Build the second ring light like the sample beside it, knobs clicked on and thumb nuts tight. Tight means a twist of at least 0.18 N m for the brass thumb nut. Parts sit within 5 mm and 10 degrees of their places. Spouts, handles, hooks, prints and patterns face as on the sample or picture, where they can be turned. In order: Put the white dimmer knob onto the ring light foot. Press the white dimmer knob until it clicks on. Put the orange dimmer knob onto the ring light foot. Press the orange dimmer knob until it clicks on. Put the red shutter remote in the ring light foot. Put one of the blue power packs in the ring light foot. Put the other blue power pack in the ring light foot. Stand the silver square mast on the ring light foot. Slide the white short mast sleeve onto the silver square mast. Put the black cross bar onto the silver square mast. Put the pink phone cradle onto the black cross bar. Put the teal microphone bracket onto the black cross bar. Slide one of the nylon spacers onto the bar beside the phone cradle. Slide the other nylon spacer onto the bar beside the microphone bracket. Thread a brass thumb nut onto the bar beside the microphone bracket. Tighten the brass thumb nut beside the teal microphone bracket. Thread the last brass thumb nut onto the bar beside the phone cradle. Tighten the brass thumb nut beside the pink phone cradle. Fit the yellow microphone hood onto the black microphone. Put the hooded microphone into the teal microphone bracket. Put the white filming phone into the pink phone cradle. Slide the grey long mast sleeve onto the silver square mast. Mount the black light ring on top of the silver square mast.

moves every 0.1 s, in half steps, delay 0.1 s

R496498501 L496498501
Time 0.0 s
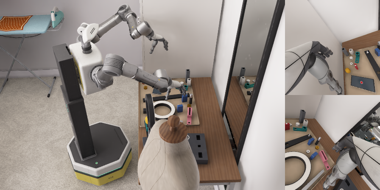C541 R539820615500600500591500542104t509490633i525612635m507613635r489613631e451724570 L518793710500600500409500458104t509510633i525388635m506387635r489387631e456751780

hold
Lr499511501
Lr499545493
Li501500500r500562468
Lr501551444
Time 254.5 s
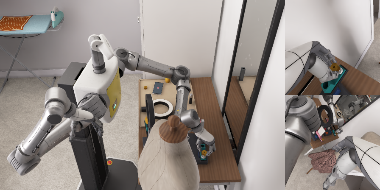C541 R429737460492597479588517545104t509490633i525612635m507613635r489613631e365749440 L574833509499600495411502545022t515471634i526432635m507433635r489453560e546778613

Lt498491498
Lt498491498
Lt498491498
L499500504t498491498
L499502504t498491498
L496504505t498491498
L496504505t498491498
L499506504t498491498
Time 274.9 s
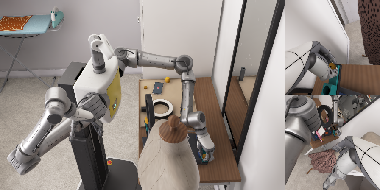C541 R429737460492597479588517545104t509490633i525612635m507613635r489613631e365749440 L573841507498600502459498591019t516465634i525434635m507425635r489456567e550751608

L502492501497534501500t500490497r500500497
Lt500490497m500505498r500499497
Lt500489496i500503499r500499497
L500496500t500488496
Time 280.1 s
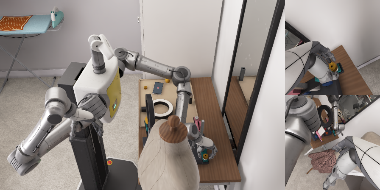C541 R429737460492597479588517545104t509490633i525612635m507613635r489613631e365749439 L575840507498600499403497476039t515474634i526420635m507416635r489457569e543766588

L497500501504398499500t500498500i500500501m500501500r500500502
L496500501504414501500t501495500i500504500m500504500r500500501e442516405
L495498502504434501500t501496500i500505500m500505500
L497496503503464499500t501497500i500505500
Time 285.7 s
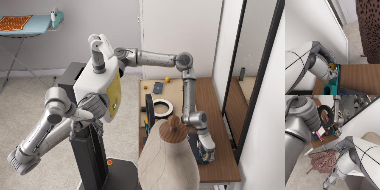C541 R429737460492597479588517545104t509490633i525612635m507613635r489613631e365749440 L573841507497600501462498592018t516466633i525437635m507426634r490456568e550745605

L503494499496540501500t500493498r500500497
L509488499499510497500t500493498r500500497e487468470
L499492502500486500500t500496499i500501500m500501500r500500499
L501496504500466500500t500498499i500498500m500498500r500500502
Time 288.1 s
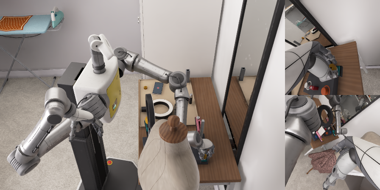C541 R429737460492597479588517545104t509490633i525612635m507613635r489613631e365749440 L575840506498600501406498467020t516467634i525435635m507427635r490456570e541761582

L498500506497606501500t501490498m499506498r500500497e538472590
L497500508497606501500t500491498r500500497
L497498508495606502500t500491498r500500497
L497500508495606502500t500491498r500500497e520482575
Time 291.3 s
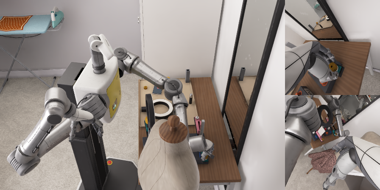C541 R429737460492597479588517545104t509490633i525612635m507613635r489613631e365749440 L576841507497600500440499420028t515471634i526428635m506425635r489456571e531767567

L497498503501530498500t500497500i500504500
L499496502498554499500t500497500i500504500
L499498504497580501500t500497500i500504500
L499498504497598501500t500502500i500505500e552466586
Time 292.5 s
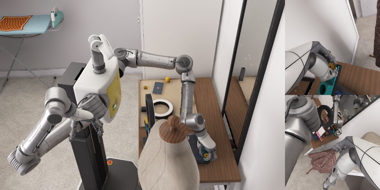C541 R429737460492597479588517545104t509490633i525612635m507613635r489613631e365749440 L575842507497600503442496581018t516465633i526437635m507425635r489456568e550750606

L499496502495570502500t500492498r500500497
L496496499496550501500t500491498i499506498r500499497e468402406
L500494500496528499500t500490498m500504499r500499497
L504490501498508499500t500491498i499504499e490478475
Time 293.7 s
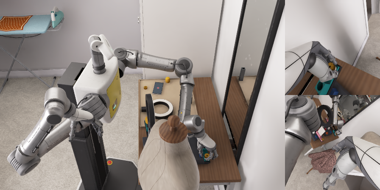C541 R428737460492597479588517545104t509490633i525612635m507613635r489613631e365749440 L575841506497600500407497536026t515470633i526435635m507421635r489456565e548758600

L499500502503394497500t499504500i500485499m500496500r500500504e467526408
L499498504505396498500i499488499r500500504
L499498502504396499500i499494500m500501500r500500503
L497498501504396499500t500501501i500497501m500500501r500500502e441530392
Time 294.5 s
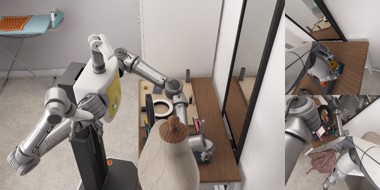C541 R429737460492597479588517545104t509490633i525612635m507613635r489613631e365749440 L576841506497600500439499421033t515471634i525422635m507422635r489456571e531766567

L498496506501516498500i500504500m500505500e508488507
L499496504500536500500t501496500i500504500m500501500
L497498501498562499500t501496500i500504500m500499500
L497498501497586501500t501496500i500499500
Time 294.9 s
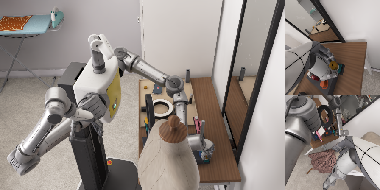C541 R429737460492597479588517545104t509490633i525612635m507613635r489613631e365749440 L576841507498600501422499438025t516466635i525425635m507424636r489456571e536763573

L497498503497600501500t500499500i500501500m500502500
L497498503497604501500t500495498i500503499m500504499r500500499
L497498503495604502500t501491497i500505499m500507498r500500497
L497496503495604502500t501488496i500505499m500507498e532476583
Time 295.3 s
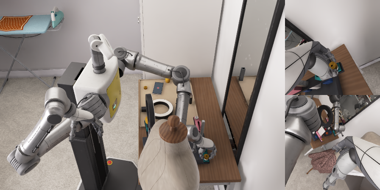C541 R429737460492597479588517545104t509490633i525612635m507613635r489613631e365749440 L575841507498600502400498506023t516465634i525427635m507425635r489456570e546758592

L497496503495604502500t501489496r500500497
L497496501496604501500t501489496r500500497e518476564
L497496501495606502500t501488497r500500497
L497496501497606503500t501488497r500499497
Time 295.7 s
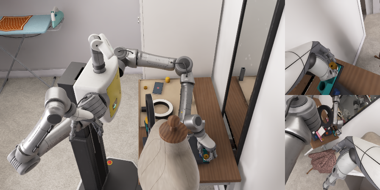C541 R429737460492597479588517545104t509490633i525612635m507613635r489613631e365749440 L575841507498600502432497573022t516466634i526429635m507426635r489456566e550752606

L497496501495588502500t501487497i499502500r500499497e495430477
L499496497495566502500t501488496r500499497e479404429
L501494498496544501500t501488496r500499497
L505488498496522499500t501488496
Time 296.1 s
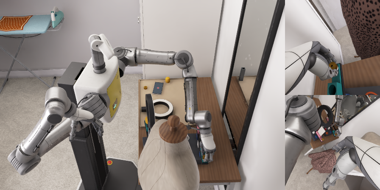C541 R429737460492597479588517545104t509490633i525612635m507613635r489613631e365749440 L574842508497600501477498597022t516466634i525429635m507426635r489455562e547736596

L503490499t501488497r500499498
Lt501488497r500499499
L500496500t501487496
Lt501487496
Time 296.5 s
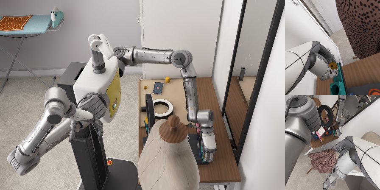C541 R429737460492597479588517545104t509490633i525612635m507613635r489613631e365749440 L575841508497600501480499598022t516466634i525428635m507426635r489454560e544731590

Lt501487496
Lt500488497
L494496498t500492498i500501499m500503499
L492496497501496498500t500498500i500501500m500501500e512522521
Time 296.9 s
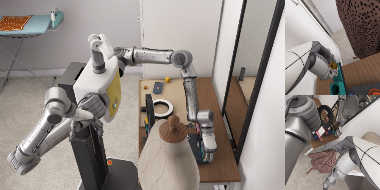C541 R429737460492597479588517545104t509490633i525612635m507613635r489613631e365749440 L575841507497600501480499598023t516466634i525429635m507426635r489454560e544731590

L491498495501490498500t500500499i500499500m500499500e524550553
L494498498500474500500t500500499e530578572
L498496499500454500500i500498500m500498500
L500494500501428498500t500498500i500498500m500498500
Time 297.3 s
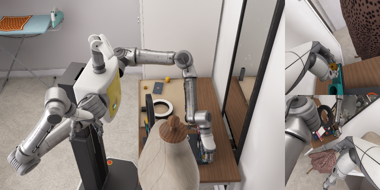C541 R429737460492597479588517545104t509490633i525612635m507613635r489613631e365749440 L574841507498600502462497593027t515470634i525427635m507425635r489454560e549745604

L500496500499408497500t500501500i500496500m500496500e502572511
L499498497499400497500i500497500m500497500
L499498497501400498500i500499500m500499500
L501498498503400497500i500501500m500502500e480528431
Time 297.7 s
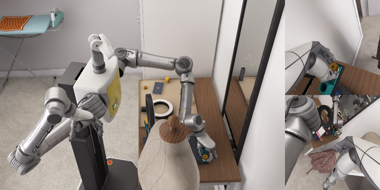C541 R428737460492597479588517545104t509490633i525612635m507613635r489613631e365750440 L575841506497600500412498547032t515471634i525424635m507422635r489454560e549757602

L500500500503400497500
L497500501503402499500e468522410
L497500501504402499500t500501500r500501502
L499498502505400498500t500503500i500499500r500501505
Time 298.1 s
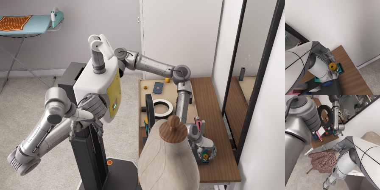C541 R429737460492597479588517545104t509490633i525612635m507613635r489613631e365749439 L575841506498600500402498478030t515471634i525425635m507424635r489454561e543762586

L497500501504404499500t500498500i500501500m500503500r500503511e443530403
L495500502503422499500t501496500i500503500m500505500
L495498502503444499500m500505500r500501505
Lt501496500i500503500m500505500
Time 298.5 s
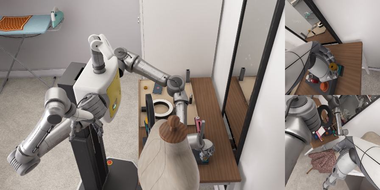C541 R429737460492597479588517545104t509490633i525612635m507613635r489613631e365749440 L575841506498600500430499429026t515470634i525427635m507427636r489457571e534767571

L499498504503502499500t500501500i500503501m500500499
L497498503500526500500i500503500m500500499
L497498503500546500500i500505500
L497498503497572501500i500505500e542474561
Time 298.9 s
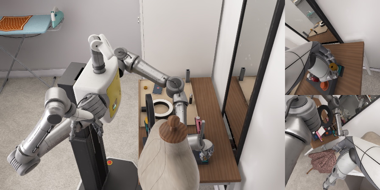C541 R429737460492597479588517545104t509490633i525612635m507613635r489613631e365749440 L575841506499600501420500440025t515471634i525431635m507427635r489457571e536766575

L497498501497590501500i500505500
L499498504497598501500t500495499i500501499m500501499
L496498505497600501500t501491498i500501499m500504499r500499498e538472584
L496498505497600501500t501487497i499503499m500505499r500500497
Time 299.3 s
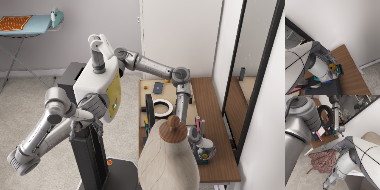C541 R429737460492597479588517545104t509490633i525612635m507613635r489613631e365749440 L575841506499600502400499504022t515469634i525434635m507428635r489456571e545760591

L498498506497598503500t501489497i499504498m500506498r500500497e525474579
L498498506497598503500t500490498i499505499m500507498r500500497
L500498506497600503500t500490498r500500497e514474556
L498500506497600503500t500490498i500505499r500500497e508460531
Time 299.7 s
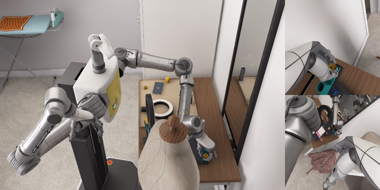C541 R429737460492597479588517545104t509490633i525612635m507613635r489613631e365749440 L574841506499600502427497569020t516468634i525435635m507428635r489456566e550754605

L501498504497594503500t500490497r500499497
L501494503497574503500t500490497r500499497e492426463
L501494503496552501500t500490497r500499497e481416434
L501492503496528499500t500490498i499503499e483440447
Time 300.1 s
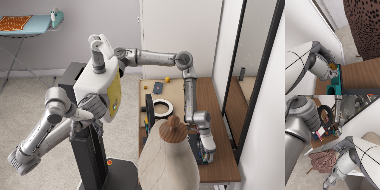C541 R429737460492597479588517545104t509490633i525612635m507613635r489613631e365749440 L574841507498600501474498597019t516468634i526436635m507428635r489455562e548740600

L501494503498508499500t500491498r500499498e495488483
L497498503502484501500t500496499i500501499m500503499r500499500
L497498503502464501500t500499500i501500500m500499500r500501501
L499500502500440500500t500500499i500499500m500499500
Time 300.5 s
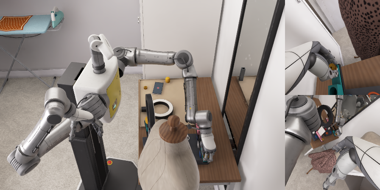C541 R429737460492597479588517545104t509490633i525612635m507613635r489613631e365749440 L574841507498600502467497594021t515469634i526436635m507427635r489455562e549744604

L500498500501418498500i500499500m500499500e503578520
L498498499501404498500t500501500i500498500
L498498499501400496500t500503500i500497500m500499499e489540460
L499500502501400496500t499505500i500493500m500496499r500500502
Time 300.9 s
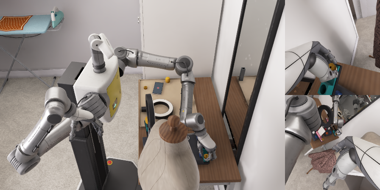C541 R428737460492597479588517545104t509490633i525612635m507613635r489613631e365750440 L574841506497600501417497555025t515470634i526433635m507424635r489456562e549757604

L500498500503400497500t499505500i500491500m500496499r500501505
L499498502503400499500m500497500r500501506e471522413
L497500501503400499500i500496501m500500501r500500506
L497498501503400497500m500502501
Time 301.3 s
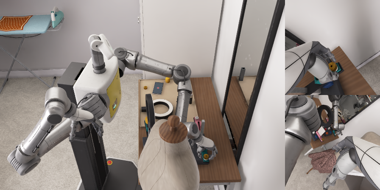C541 R429737460492597479588517545104t509490633i525612635m507613635r489613631e365749439 L575841506498600500401498487036t514474634i526424635m507420635r489457569e544762589

L497498501505400498500m499500500r500500503e445530398
L495500502504414499500t501496501i500504500m500503500
L495500502504432499500i500506500m500505500e448504418
L497500503503460499500t501496500i500503500
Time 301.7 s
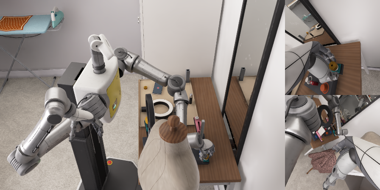C541 R429737460492597479588517545104t509490633i525612635m507613635r489613631e365749440 L575841506498600501427499431030t515472635i526427636m507424635r489457572e534767572

L497494501501488498500t501495500i500499500m500505500
L497496503500516500500t501495500m500505500
L499498504500536500500t500499500m500501500e520482526
L499498504500560500500t500496498i499504499m500502498r500500499
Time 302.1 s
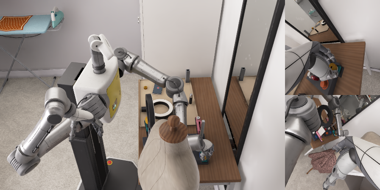C541 R429737460492597479588517545104t509490633i525612635m507613635r489613631e365749440 L575841506499600501423500436026t515469635i526426636m507427636r489457572e535764573

L497498503497582501500t501491497i499507499m500504498r500500497e545482571
L497498503497596501500t501488497i499508499m500506498
L496498505497600501500t500490498r500500497
L496498505497600503500t500490498m500508498r500500497e535476587
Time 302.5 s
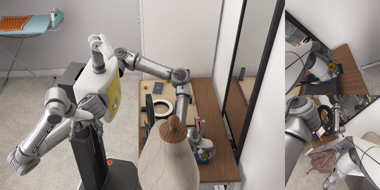C541 R429737460492597479588517545104t509490633i525612635m507613635r489613631e365749440 L575841506499600502400499494021t516467634i525432635m507427635r489457568e544760589

L497498503497600503500t500490497r500500497
L497498503497600501500t500490497r500500497e522478569
L497498503497600503500t500490497r500499497
L498498506497600503500t500489497r500499497e511468546
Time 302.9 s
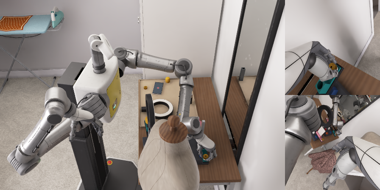C541 R429737460492597479588517545104t509490633i525612635m507613635r489613631e365749440 L574841506499600502421498561021t516467634i525433635m507428635r489456564e549755604

L498498506497600503500t500489497r500499497
L499496504497584503500t500489497e496430482
L499494502495562502500t500489497r500499498
L500494500496544501500t500489497
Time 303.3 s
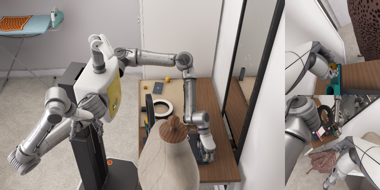C541 R429737460492597479588517545104t509490633i525612635m507613635r489613631e365749440 L574842507498600502470498595021t516467634i525433635m507428635r489455561e549743602

L502492501498522499500t500489497r500498499
Lt500489497
Lt500489497m499505498
Lt500488497i500501499
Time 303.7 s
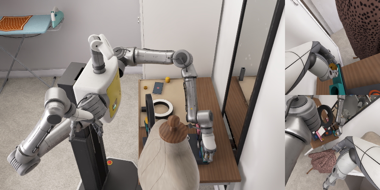C541 R429737460492597479588517545104t509490633i525612635m507613635r489613631e365749440 L575841507498600501480499598021t515468634i525434635m507429635r489453560e546735595

Lt500488497
Lt500488497
Lt500493498m500503499
L497496503497496501500t500499500i500500501m500501500
